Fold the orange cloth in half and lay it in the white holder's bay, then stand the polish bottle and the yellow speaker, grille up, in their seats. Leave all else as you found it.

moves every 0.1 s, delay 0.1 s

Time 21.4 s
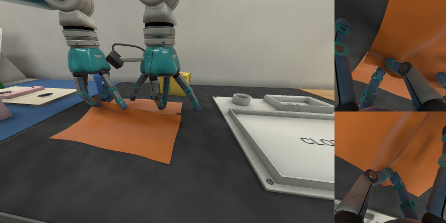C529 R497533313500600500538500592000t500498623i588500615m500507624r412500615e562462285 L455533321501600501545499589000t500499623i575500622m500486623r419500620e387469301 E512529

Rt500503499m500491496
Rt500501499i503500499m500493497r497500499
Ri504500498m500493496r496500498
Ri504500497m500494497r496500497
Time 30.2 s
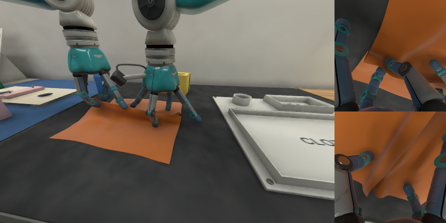C529 R497541314500600505538496592067t500460623i593500612m500541623r407500612e561466286 L455533321501600501545499589000t500499623i575500622m500486623r418500619e387469301 E512529

hold
R500501499t500500501
hold
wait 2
R501501504
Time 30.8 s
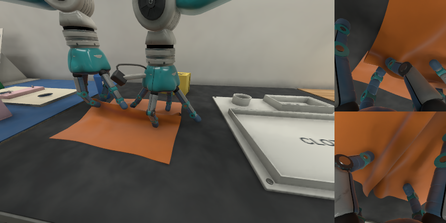C529 R497541314500600504538496592066t500461623i593500612m500540624r407500612e561466286 L455533321501600501545499589000t500499623i575500622m500486623r418500619e387469301 E512529

R502500507
R502499509
R502499510t500503500
Rt500504500
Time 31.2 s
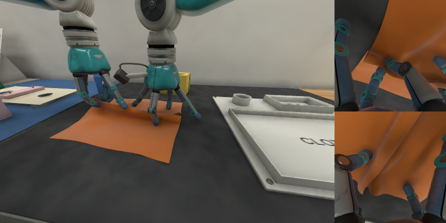C529 R498541317500600504538496592069t500458624i593500612m500540624r407500612e561467286 L455533321501600501545499589000t500499623i575500622m500486623r418500619e387469301 E512529

hold
Rt500504500
Rt500506499m500495499
hold
Rt500506500m500495500
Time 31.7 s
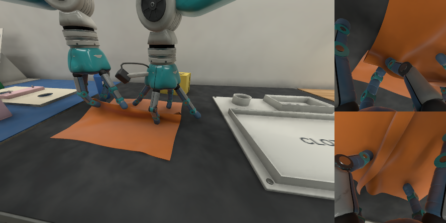C529 R498541318500600504538496592064t500461623i593500612m500538623r407500612e561467286 L455533321501600501545499589000t500499623i575500622m500486623r417500619e387469301 E512529

R500499500t500505500m500495500
Rt500505500
Rt500506499m500495500
Rt500506499m500495500
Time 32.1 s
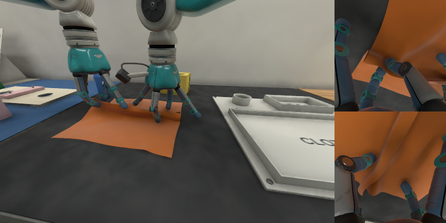C529 R498541318500600505538496592055t500465624i593500612m500533623r407500612e561467286 L455533321501600501545499589000t500499623i575500622m500486623r417500619e387469301 E512529

Rt500506500m500495500
Rt500505500m500495500
Rt500505500m500495500
Rt500505500m500495500
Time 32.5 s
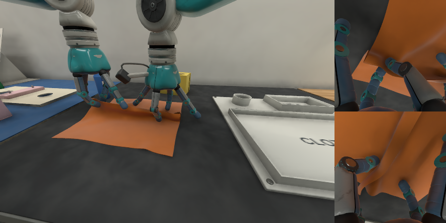C529 R498541318500600505538496592043t500471623i593500612m500527623r407500612e561467286 L455533321501600501545499589000t500499623i575500622m500486623r417500619e387469301 E512529

Rt500505500m500495500
Rt500505500m500495500
Rt500506500m500495500
Rt500506500m500495500
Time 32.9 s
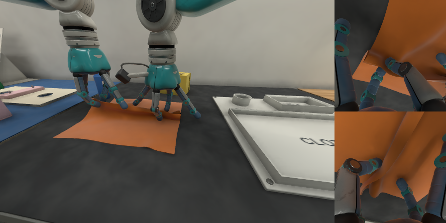C529 R498541318500600505538496592032t500476623i593500612m500522623r407500612e561467286 L455533321501600501545499589000t500499623i575500622m500486623r417500619e387469301 E512529

Rt500506500m500495500
Rt500506499m500495500
Rt500506499m500495500
Rt500506500m500495500
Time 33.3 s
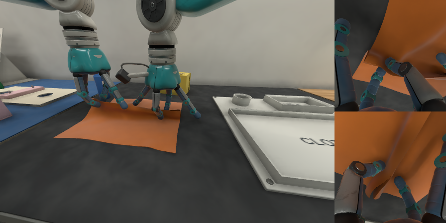C529 R498541318500600505538495592020t500483623i593500612m500516623r407500612e561467286 L455533321501600501545499589000t500499623i575500622m500486623r417500619e387469301 E512529

Rt500505500m500495500
Rt500505500m500495500
Rt500506500m500495500
Rt500505500m500494500
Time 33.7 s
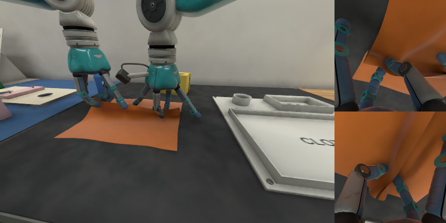C529 R498541318500600505538495592009t500489623i593500612m500511623r407500612e561467286 L455533321501600501545499589000t500499623i575500622m500486623r417500619e387469301 E512529

Rt500506500m500494500
Rt500506499m500494499
Rt500507499m500491501
Rm500490500
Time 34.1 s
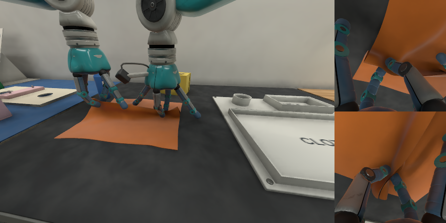C529 R498541318500600505538495592002t500493625i593500612m500508625r407500612e561467286 L455533321501600501545499589000t500499623i575500622m500486623r417500619e387469301 E512529

Rt500506497m500489496
Rt500514493i501500499m500482490r499500499
Rt500519489i499500501m500474484r501500501
Rt500520488i496500503m500472483r504500503
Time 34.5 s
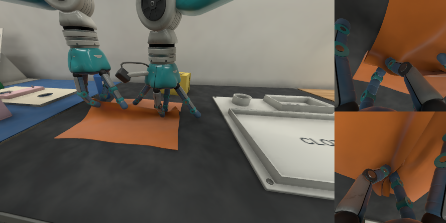C529 R498540318500600505538495592000t500493625i592500612m500506627r408500612e561467286 L455533321501600501545499589000t500499623i575500622m500486623r417500619e387469301 E512529

Ri495500504r505500504
hold
Ri495500503r505500503
Ri497500502r503500502
hold
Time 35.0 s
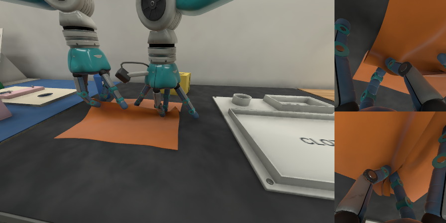C529 R498540318500600505538495592000t500493625i585500617m500505627r415500617e561467286 L455533321501600501545499589000t500499623i575500622m500486623r417500619e387469301 E512529

R500499499i496500502r504500502
R500493499499500500500i497500502r503500502
R500486499497500500500i497500502m500472482r503500502
R500482500497500500500i497500502r503500502
R500483500497500500500i499500501r501500501
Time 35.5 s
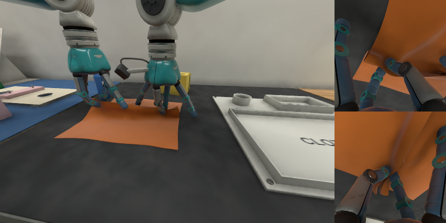C529 R498537318500600502538498592000t500493625i582500619m500505627r418500619e561465286 L455533321501600501545499589000t500499623i575500622m500485623r417500619e387469301 E512529

R500489499
R500495499i501500499r499500499
Ri503500498r497500498
hold
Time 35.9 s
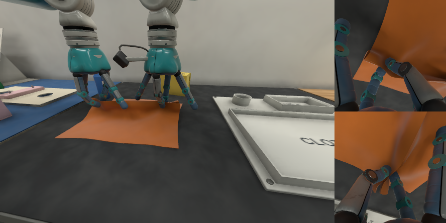C529 R498533318500600500538500592000t500493625i581500620m500505627r419500620e561464286 L455533321501600501545499589000t500499623i575500622m500485623r417500619e387469301 E512529

hold
hold
hold
hold
hold
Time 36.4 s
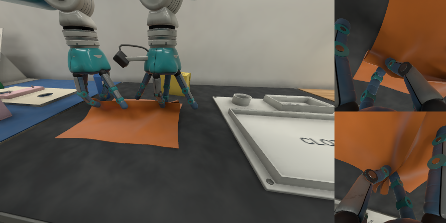C529 R498533318500600500538500592000t500493625i583500619m500505627r417500619e561464286 L455533321501600501545499589000t500499623i575500622m500485623r417500619e387469301 E512529

hold
hold
hold
hold
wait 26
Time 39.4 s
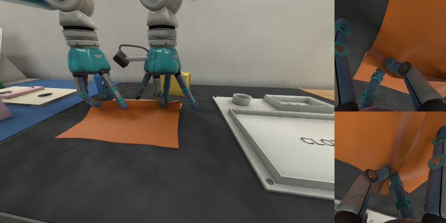C529 R498533318500600500538500592000t500493625i583500619m500505627r417500619e561464286 L455533321501600501545499589000t500499623i575500622m500485623r417500619e387469301 E512529

hold
hold
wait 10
R500493499500499500500 L500492500500499500500
R500485499500498500500 L500485500500498500500
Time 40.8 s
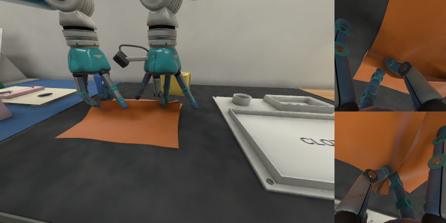C529 R498533318500600500538500593000t500493625i583500619m500505627r417500619e561464285 L455532321501600500545499589000t500499623i575500622m500485623r417500619e387469301 E512529

R499473499500497500500 L500474499500496500500
R499464499500495500500e499479497 L500465499500495501500
R499459499500495500500 L500459499500494501500
R499457499500495500500 L501458499500494500500
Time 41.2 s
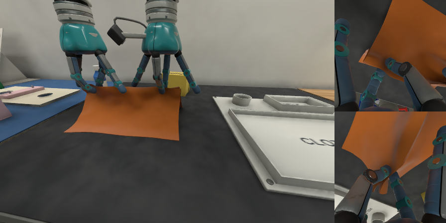C529 R498519318500600500532500595000t500493625i583500619m500505627r417500619e561456284 L456519321500600500538500592000t500499623i575500622m500485623r417500619e387463300 E512529

R500458499500494500500 L501458499499494500500
R503458499500494500500 L503458498499494500500e504479498
R511460497500494500500 L511461495500494501500
R519464495500494500500 L520464491500494501500
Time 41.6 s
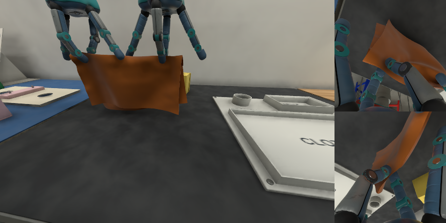C529 R500502318500600500523500597000t500493625i583500619m500505627r417500619e563448282 L458502320500600500530500596000t500499623i575500622m500485623r417500619e389454300 E512529

R530471493500493500500 L531470486500493500500
R538478492500493500500e537485493 L538478482500493500500
R543487491500493500500 L543487479500493500500
R545493490500492499500 L546493478500492500500
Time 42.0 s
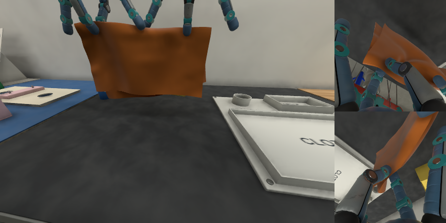C529 R515492315500600501513499599000t500493625i583500619m500505627r417500619e578442279 L473492313500600500520500598000t500499623i575500622m500485623r417500619e402449305 E512529

R545497490499492499500 L547497479500492500500
R545498491499492500500 L547499479500492500500
R545499490500492500500 L546499478500492499500
R546499490500492499500 L546499477500492499500
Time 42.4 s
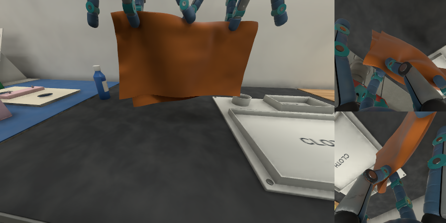C529 R535492311500600500501500600000t500493625i583500619m500505627r417500619e597443274 L493492304500600500508500600000t500499623i575500622m500485623r417500619e422446309 E512529

R545498490500492499500e537501480 L546499478500492500500
R544498490500492500500e535501478 L547499479500493500500
R542499490499493500500e532502478 L545498479500493500500
R538499491499494500500e528503479 L541499481500493500500
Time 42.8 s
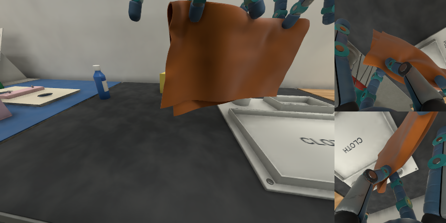C529 R554492307500600500490500599000t500493625i583500619m500505627r417500619e612444265 L513492295499600500496500600000t500499623i575500622m500485623r417500619e443443308 E512529

R529498493500495499500e520503484 L531499485500495499500
R519499495500496499500 L520499490500497499500
R508498498 L509498496500498499500
R502498499
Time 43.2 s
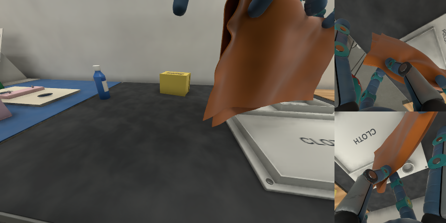C529 R563492305500600500484500599000t500493625i583500619m500505627r417500619e619445259 L523492291500600500490500600000t500499623i575500622m500485623r417500619e453442306 E512529

hold
hold
hold
hold
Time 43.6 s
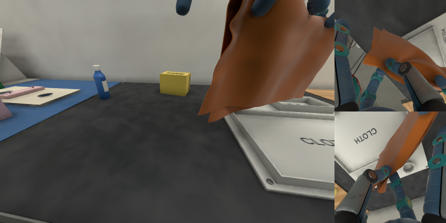C529 R563492305500600500484500599000t500493625i583500619m500505627r417500619e619445259 L523492291500600500490500600000t500499623i575500622m500485623r417500619e453442306 E512529

B500500498
B500500491
B500500477
L500499498 B500500461
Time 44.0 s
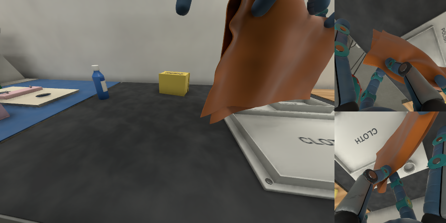C529 R563492304501600500484500599000t500493625i583500619m500505627r417500619e619445259 L523492291500600500490500600000t500499623i575500622m500485623r417500619e453442306 E512529

R501498498 L501499497 B500498449
R501499499 L501499499 B500497441
B500495433
R501499499 B500493428
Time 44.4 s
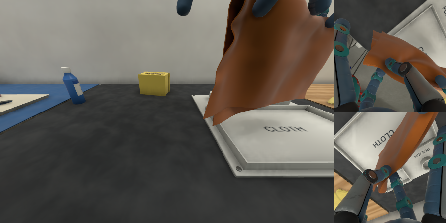C529 R563492304500600500484500599000t500493625i583500619m500505627r417500619e619445259 L523492291500600500490500600000t500499623i575500622m500485623r417500619e453442306 E512529

B500490429
B501487431
B501485435
B501482444
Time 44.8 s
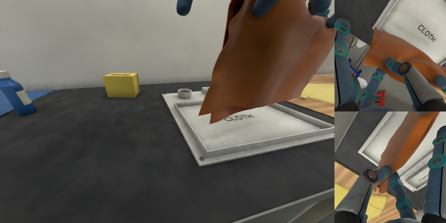C529 R563492304500600500484500599000t500493625i583500619m500505627r417500619e619445259 L523492291500600500490500600000t500499623i575500622m500485623r417500619e453442306 E512529

B502480452
B503479463
B503477481
R498499500
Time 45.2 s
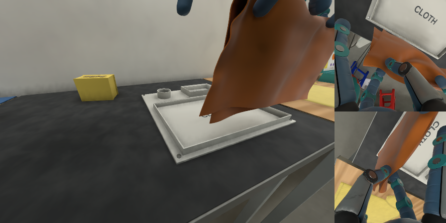C529 R563492304500600500484500599000t500493625i583500619m500505627r417500619e619445259 L523492291500600500490500600000t500499623i575500622m500485623r417500619e453442305 E512529

hold
R499498499
hold
hold
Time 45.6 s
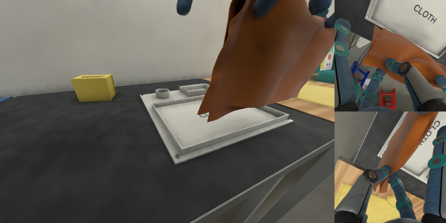C529 R563492305500600500484500599000t500493625i583500619m500505627r417500619e619445259 L523492291500600500490500600000t500499623i575500622m500485623r417500619e453442306 E512529

hold
B500500500
hold
hold
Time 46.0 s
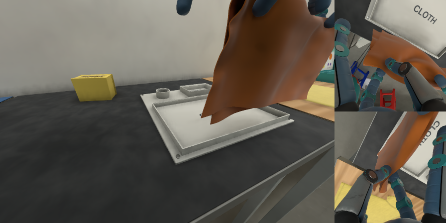C529 R563492304500600500484500599000t500493625i583500619m500505627r417500619e619445259 L523492291500600500490500600000t500499623i575500622m500485623r417500619e453442306 E512529

hold
hold
hold
hold
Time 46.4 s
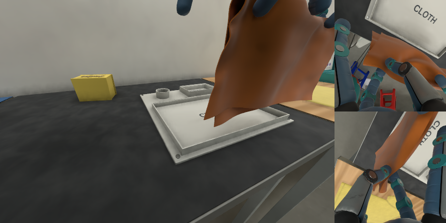C529 R563492305500600500484500599000t500493625i583500619m500505627r417500619e619445259 L523492291500600500490500600000t500499623i575500622m500485623r417500619e453442306 E512529

hold
hold
hold
hold
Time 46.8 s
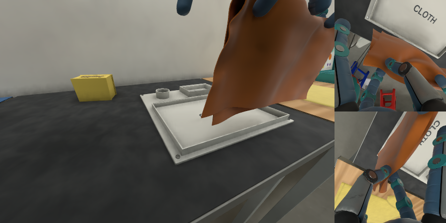C529 R563492305500600500484500599000t500493625i583500619m500505627r417500619e619445259 L523492291500600500490500600000t500499623i575500622m500485623r417500619e453442306 E512529

hold
hold
hold
hold
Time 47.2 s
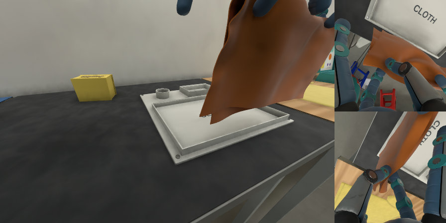C529 R563492305500600500484500599000t500493625i583500619m500505627r417500619e619445259 L523492291500600500490500600000t500499623i575500622m500485623r417500619e453442306 E512529

hold
hold
hold
hold
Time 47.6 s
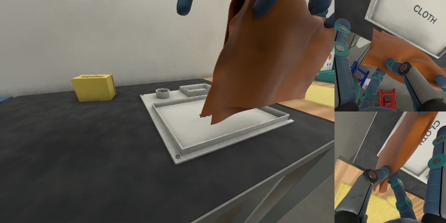C529 R563492305500600500484500599000t500493625i583500619m500505627r417500619e619445259 L523492291500600500490500600000t500499623i575500622m500485623r417500619e453442306 E512529

hold
hold
hold
hold
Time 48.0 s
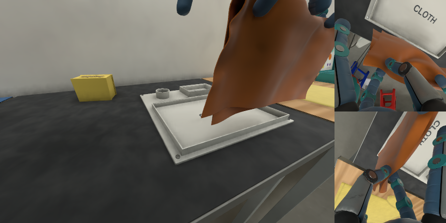C529 R563492305500600500484500599000t500493625i583500619m500505627r417500619e619445259 L523492291500600500490500600000t500499623i575500622m500485623r417500619e453442306 E512529

hold
hold
hold
hold
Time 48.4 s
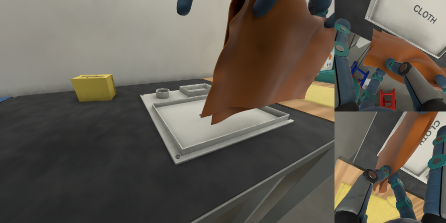C529 R563492305500600500484500599000t500493625i583500619m500505627r417500619e619445259 L523492291500600500490500600000t500499623i575500622m500485623r417500619e453442306 E512529

hold
hold
hold
hold
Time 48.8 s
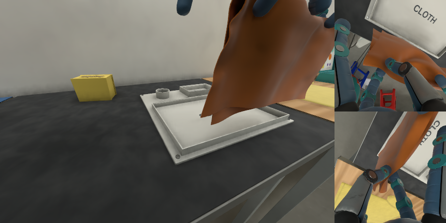C529 R563492305500600500484500599000t500493625i583500619m500505627r417500619e619445259 L523492291500600500490500600000t500499623i575500622m500485623r417500619e453442306 E512529

hold
hold
hold
R499503499 L499503499
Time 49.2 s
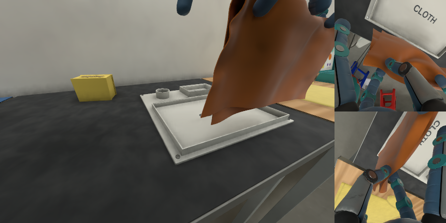C529 R563492305500600500484500599000t500493625i583500619m500505627r417500619e619445259 L523492291500600500490500600000t500499623i575500622m500485623r417500619e453442306 E512529

R498509499 L498509498
R496517500 L496517499
R495523501 L494524502500501500500
R495527505 L494528505
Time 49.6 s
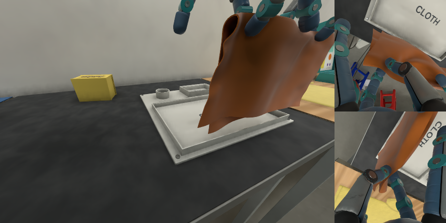C529 R561499305500600500484500599000t500493625i583500619m500505627r417500619e619449261 L522499291500600500491500600000t500499623i575500622m500485623r417500619e452446308 E512529

R495529509 L494529509
R494528513 L494528513
R492526517 L492526517
R491523520 L491523520
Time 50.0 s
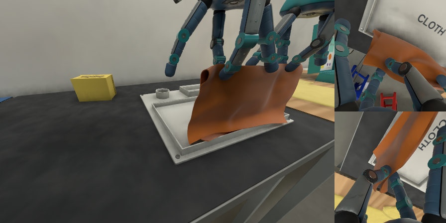C529 R559512311500600500484500599000t500493625i583500619m500505627r417500619e616455266 L519512297500600499491501600000t500499623i575500622m500485623r417500619e449453310 E512529

R491522522 L491522522501500500500
R491521523 L491520523
R491520523e482512515 L490520524
R490519524e480511514 L490519524
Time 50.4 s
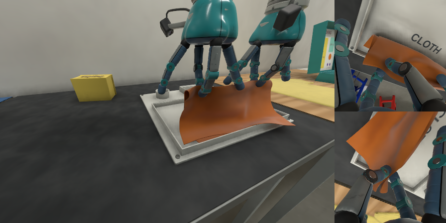C529 R555522321500600499484501599000t500493625i583500619m500505627r417500619e608461273 L515522307500600500491500600000t500499623i575500622m500485623r417500619e444459313 E512529

R489518525e479513514 L490518524
R489517525e477514514 L490517526
R489514526e475511513 L489515527
R490512525 L489513525
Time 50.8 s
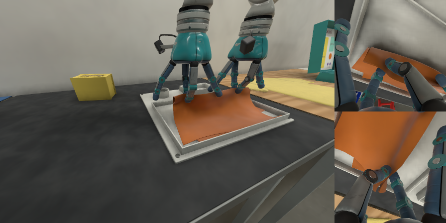C529 R551529332500600499484501599000t500493625i583500619m500505627r417500619e598466279 L511529319500600500492500600000t500499623i575500622m500485623r417500619e440464314 E512529

R490512523 L490512523
R493509517 L493508518
R496505511 L496505511
R498501504 L498501504
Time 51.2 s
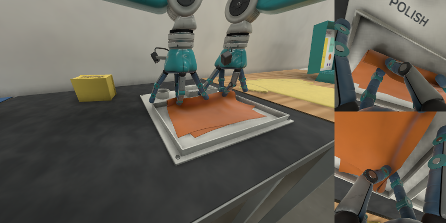C529 R547534340500600500484500599000t500493625i583500619m500505627r417500619e590471282 L508534327500600500491500600000t500499623i575500622m500485623r417500619e438468314 E512529

hold
hold
hold
hold
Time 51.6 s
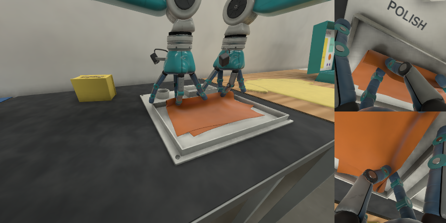C529 R547534341500600500484500599000t500493625i583500619m500505627r417500619e589471283 L507534327500600500492500600000t500499623i575500622m500485623r417500619e438468314 E512529

Rt500518488i503500498m500474483r497500498 Lt500487491i501500500m500520488r497500498
Rt500509493i506500496m500486490r494500496 Lt500498496i507500496m500513493r494500496
Rt500494497i506500495m500505495r494500495 Lt500516501i513500493m500501498r489500492
Rt500486499i510500492m500516497r490500492 Lt500520501i519500488m500493500r491500493
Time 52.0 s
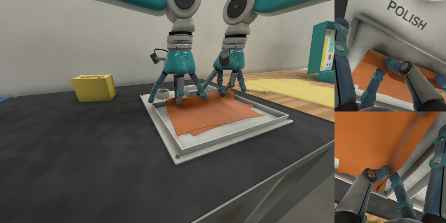C529 R547534341500600500484500599000t500493623i586500617m500506626r414500617e590471283 L507534327500600500492500600001t500502622i581500619m500488622r413500616e438468314 E512529

Rt500485499m500517496 Lt500521500i515500489m500490501
Rt500489500i508500493r492500493 Lt500512500i508500493r496500496
Rt500496500i506500495m500507500r494500495 Lt500505500i504500496m500496501r496500496
Rm500502501
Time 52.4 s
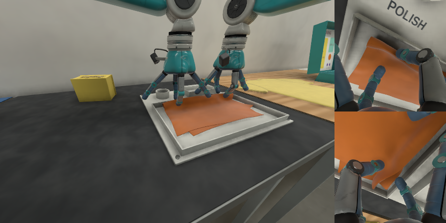C529 R547534341500600500484500599030t500478623i591500613m500522622r409500613e590471283 L507534327500600500492500600030t500522623i595500609m500479623r406500610e438468314 E512529

R500496500t500501500i505500496r495500496 L500496499
R500489500i503500497r497500497 L500489499t500499500i501500500
R500478499i503500497r497500497 L500479499
R500465499 L500466499
